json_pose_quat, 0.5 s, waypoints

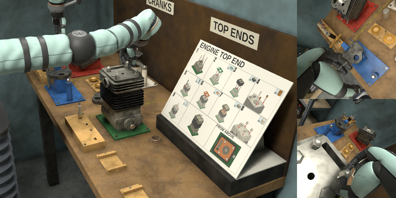R 618 -31 998, 0 -1 -100, -13 99 -1, 4, tips 15 27 90, 15 49 92, 6 38 53. L 455 231 1047, -1 -42 -91, 0 -91 42, 32, tips 13 -16 105, 20 -61 105, 5 -62 105. Base. Camera 96 -1165 1477, 42 79 -44, 89 -46 2
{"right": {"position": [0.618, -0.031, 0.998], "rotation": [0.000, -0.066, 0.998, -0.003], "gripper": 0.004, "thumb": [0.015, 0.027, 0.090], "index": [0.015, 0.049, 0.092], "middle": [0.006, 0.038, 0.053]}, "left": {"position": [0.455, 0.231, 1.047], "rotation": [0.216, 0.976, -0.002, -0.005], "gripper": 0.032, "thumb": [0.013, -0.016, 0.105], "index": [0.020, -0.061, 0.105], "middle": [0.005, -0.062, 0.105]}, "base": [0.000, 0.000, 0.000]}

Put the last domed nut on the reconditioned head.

{"right": {"position": [0.618, -0.031, 0.992], "gripper": 0.000, "thumb": [0.016, 0.031, 0.089], "index": [0.016, 0.043, 0.089]}, "left": {"position": [0.455, 0.230, 1.047], "gripper": 0.033, "thumb": [0.012, -0.016, 0.105], "index": [0.020, -0.061, 0.106]}}
